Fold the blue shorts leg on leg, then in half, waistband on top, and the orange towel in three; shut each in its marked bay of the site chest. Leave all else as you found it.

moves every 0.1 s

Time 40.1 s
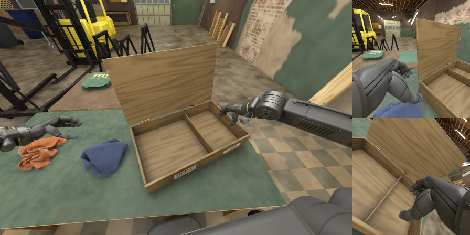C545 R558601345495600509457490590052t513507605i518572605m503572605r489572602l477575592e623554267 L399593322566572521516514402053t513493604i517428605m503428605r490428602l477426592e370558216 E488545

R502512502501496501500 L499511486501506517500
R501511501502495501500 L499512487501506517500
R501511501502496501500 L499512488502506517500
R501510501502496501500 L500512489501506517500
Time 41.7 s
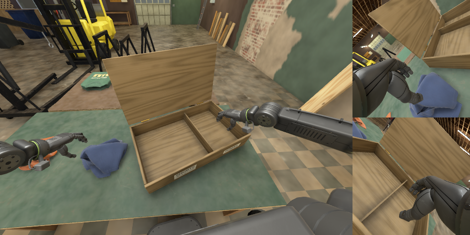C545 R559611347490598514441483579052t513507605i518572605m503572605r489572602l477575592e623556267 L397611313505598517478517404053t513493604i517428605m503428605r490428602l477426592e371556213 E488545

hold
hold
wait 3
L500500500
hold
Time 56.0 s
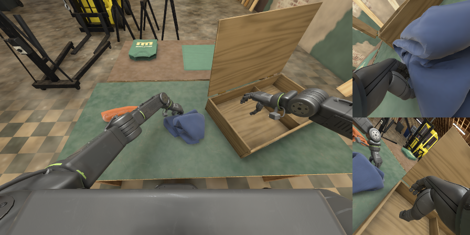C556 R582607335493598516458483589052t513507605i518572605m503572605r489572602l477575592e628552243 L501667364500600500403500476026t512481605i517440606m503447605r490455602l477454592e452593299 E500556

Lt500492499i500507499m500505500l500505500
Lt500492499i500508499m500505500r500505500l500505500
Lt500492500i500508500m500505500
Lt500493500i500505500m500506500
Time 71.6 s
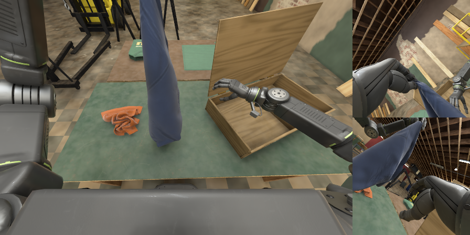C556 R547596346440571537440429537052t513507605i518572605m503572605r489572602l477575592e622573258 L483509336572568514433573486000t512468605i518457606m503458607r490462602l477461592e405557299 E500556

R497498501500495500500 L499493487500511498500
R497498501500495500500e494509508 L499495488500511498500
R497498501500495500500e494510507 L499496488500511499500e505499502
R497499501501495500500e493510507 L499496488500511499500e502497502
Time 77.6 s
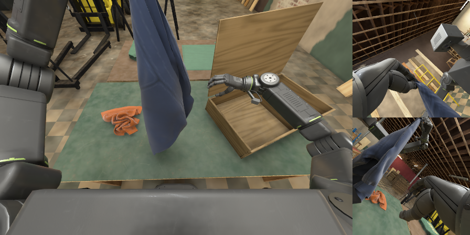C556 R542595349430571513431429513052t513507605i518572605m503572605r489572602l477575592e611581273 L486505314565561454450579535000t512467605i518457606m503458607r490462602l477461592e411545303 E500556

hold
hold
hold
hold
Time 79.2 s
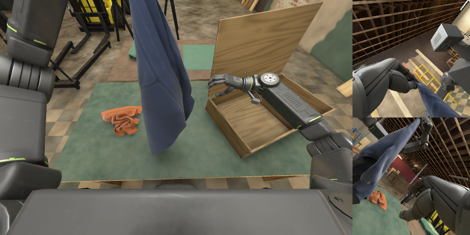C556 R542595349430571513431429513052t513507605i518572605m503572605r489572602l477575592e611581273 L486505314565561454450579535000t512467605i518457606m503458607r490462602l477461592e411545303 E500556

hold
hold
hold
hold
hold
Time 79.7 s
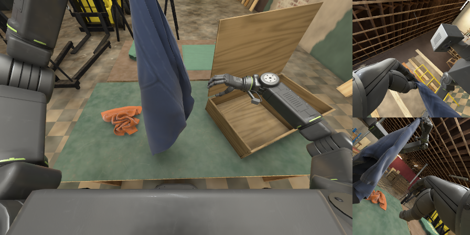C556 R542595349430571513431429513052t513507605i518572605m503572605r489572602l477575592e611581273 L486505314565561454450579535000t512467605i518457606m503458607r490462602l477461592e411545303 E500556

hold
hold
hold
hold
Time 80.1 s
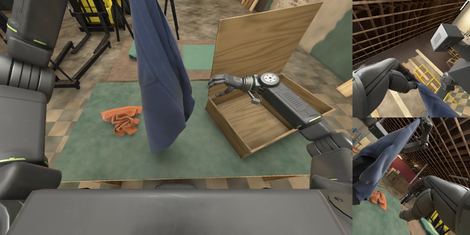C556 R542595349430571513431429513052t513507605i518572605m503572605r489572602l477575592e611581273 L486505314565561454450579535000t512467605i518457606m503458607r490462602l477461592e411545303 E500556

hold
hold
hold
hold
hold
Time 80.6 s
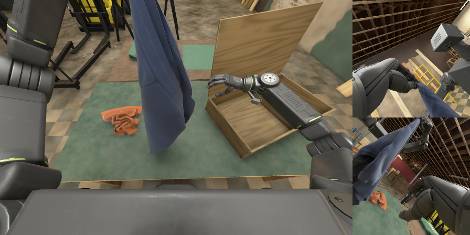C556 R542595349430571513431429513052t513507605i518572605m503572605r489572602l477575592e611581273 L486505314565561454450579535000t512467605i518457606m503458607r490462602l477461592e411545303 E500556

hold
hold
hold
hold
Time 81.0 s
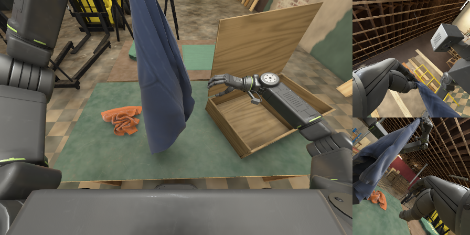C556 R542595349430571513431429513052t513507605i518572605m503572605r489572602l477575592e611581273 L486505314565561454450579535000t512467605i518457606m503458607r490462602l477461592e411545303 E500556

hold
hold
hold
hold
hold
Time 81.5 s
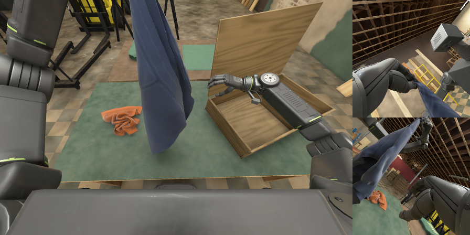C556 R542595349430571513431429513052t513507605i518572605m503572605r489572602l477575592e611581273 L486505314565561454450579535000t512467605i518457606m503458607r490462602l477461592e411545303 E500556

hold
hold
hold
hold
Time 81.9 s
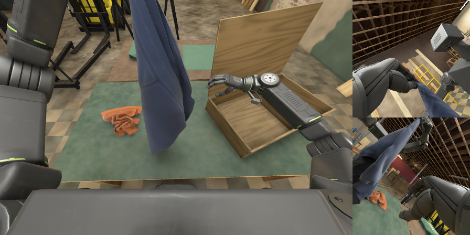C556 R542595349430571513431429513052t513507605i518572605m503572605r489572602l477575592e611581273 L486505314565561454450579535000t512467605i518457606m503458607r490462602l477461592e411545303 E500556

hold
hold
hold
hold
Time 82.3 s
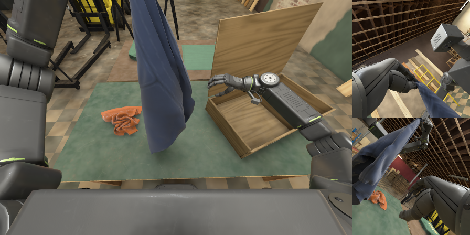C556 R542595349430571513431429513052t513507605i518572605m503572605r489572602l477575592e611581273 L486505314565561454450579535000t512467605i518457606m503458607r490462602l477461592e411545303 E500556

hold
hold
hold
hold
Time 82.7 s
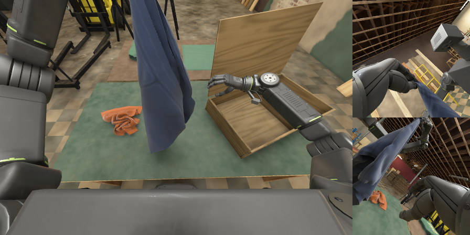C556 R542595349430571513431429513052t513507605i518572605m503572605r489572602l477575592e611581273 L486505314565561454450579535000t512467605i518457606m503458607r490462602l477461592e411545303 E500556

hold
R499499496498501501500t500502500i500498500m500498500r500498500l500498500
R499498494495502503500t500508500i499495500l500497500
R498498490490503505500t500501500i500498500l500499500
R497497487487504507500t500508499i500495500m500497500l500501499e501509490
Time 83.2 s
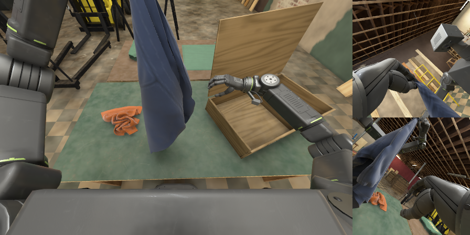C556 R542594347429569510433428518046t513511605i518568605m503570605r489571602l477570593e612582271 L486505314565561454450579535000t512467605i518457606m503458607r490462602l477461592e411545303 E500556

R496497486485505508500t500498500i500501500m500499500l499503499e500513487
R496497485485505508500e500514486
R496498485485505508500i500503500m500501500l499503499e500513486
R496498485485505508500e500512485
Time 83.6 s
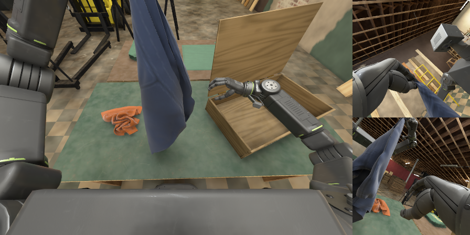C556 R540593343423564503441427535047t513510605i518569605m503569605r489570602l477570593e613586266 L486505314565561454450579535000t512467605i518457606m503458607r490462602l477461592e411545303 E500556

R496497485485505509500e500512485
R496497485485505509500e500511484
R496497485485505508500e500511484
R496498485485505508500e499511484
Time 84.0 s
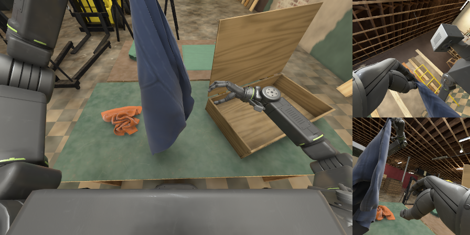C556 R539593338417555497451430552048t513510605i518570605m503570605r489570602l477570593e613589260 L486505314565561454450579535000t512467605i518457606m503458607r490462602l477461592e411545303 E500556

R496498485485505508500e499511483
R496498485485505508500e499510483
R496498485485505508500
R496497485485505509500e502505483
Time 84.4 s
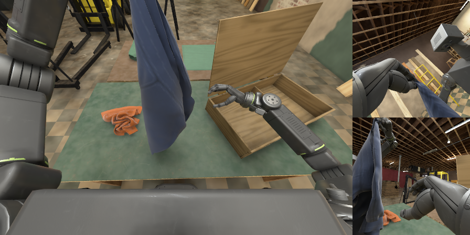C556 R538592333411546493462437567048t513510605i518570605m503570605r489570602l477570593e614592253 L486505315565561454450579535000t512467605i518457606m503458607r490462602l477461592e411545303 E500556

R496497485484505509500e501505483
R496498485484505508500e502504483
R495498485485505508500e501504482
R495498484485505508500e501503482
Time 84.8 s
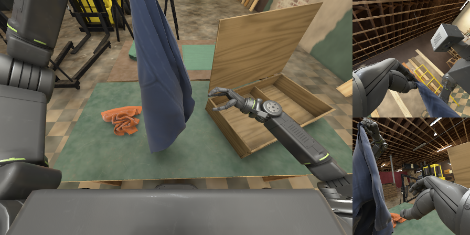C556 R536591328407535491472448581048t513510605i518570605m503570605r489570602l477570593e615593247 L486505315565561454450579535000t512467605i518457606m503458607r490462602l477461592e411545303 E500556

R496497484485505508500
R496498484485505508500e502500482
R496498484485505508500e502500482
R495498484485505508500
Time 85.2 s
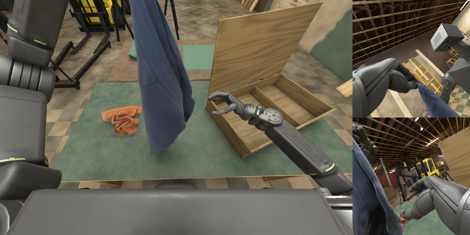C556 R535590323403524492483462591048t513510605i518570605m503570605r489570602l477570593e615593240 L486505315565561454450579535000t512467605i518457606m503458607r490462602l477461592e411545303 E500556

R496498484485505508500
R496498484485505509500e502497484
R496498484485505509500e503496484
R495498484485505508500e504493486
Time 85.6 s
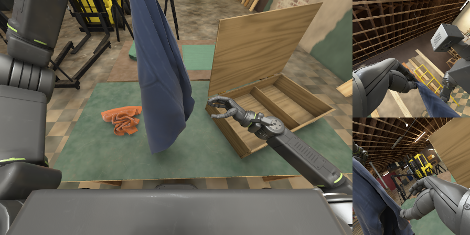C556 R534589318401512494492478597048t513510605i518570605m503570605r489570602l477570593e617592234 L486505315565561454450579535000t512467605i518457606m503458607r490462602l477461592e411545303 E500556

R495497484485505508500
R496497485485505508500
R497498487487504507500
R497499489490503505500
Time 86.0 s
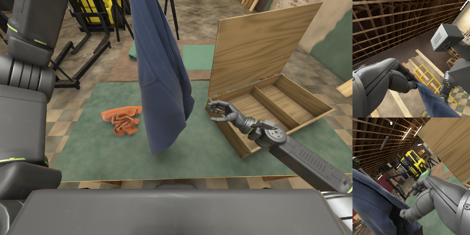C556 R532588313400503499499495600048t513510605i518570605m503570605r489570602l477570593e619587230 L486505315565561454450579535000t512467605i518457606m503458607r490462602l477461592e411545303 E500556

Re501498495
R499499496498501501500
hold
hold
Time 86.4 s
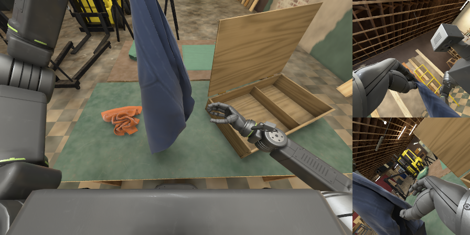C556 R532588312400500501501500600048t513510605i518570605m503570605r489570602l477570593e619587228 L486505315565561454450579535000t512467605i518457606m503458607r490462602l477461592e411545303 E500556

hold
hold
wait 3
Rt500498500i500502501m500501500r500499500
Rt500492500i501509501m500506501r500489497l501496500
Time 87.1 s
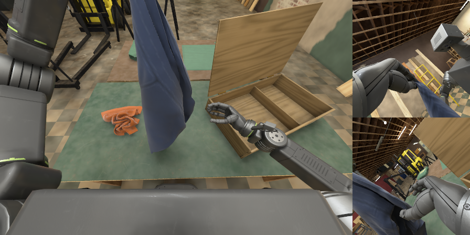C556 R532588312400500501501500600050t513509605i518571606m503570605r489570602l477569593e619587228 L486505315565561454450579535000t512467605i518457606m503458607r490462602l477461592e411545303 E500556

Rt500485500i501513500m501513501r501471484l503479495
Rt500483498i502513499m502517500r502465464l505464477
Rt500487498i501511498m502514499r502477460l503470461
Rm501508499r501491473l502487465
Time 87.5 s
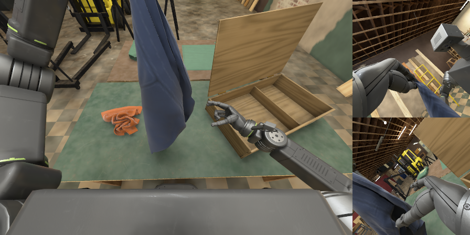C556 R532588312400500501501500600081t513491604i520587605m505588605r491534563l482531564e619587228 L486505315565561454450579535000t512467605i518457606m503458607r490462602l477461592e411545303 E500556

Rl500500480
Rr500500498l500501492
Rt500502501i500495501m500498500r500501497
R499500499498499502500t500508501i500489501m500492500r500501497l500500498
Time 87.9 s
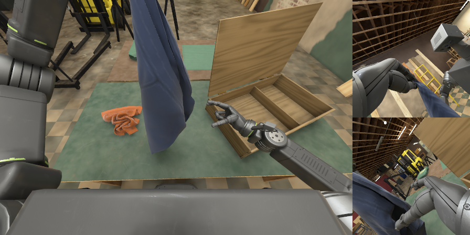C556 R532588312400500501501500600081t513490603i519586605m505588605r491534557l482532551e619587228 L486505315565561454450579535000t512467605i518457606m503458607r490462602l477461592e411545303 E500556

R499502499496498504500t500512501i500486501m500488500
R499504498492496507500t500512501i500488500m500488500
R499505498490494508500i500496500m500488500e494511500
R499506498488493510500t500504499i500496500m500495500e493512501
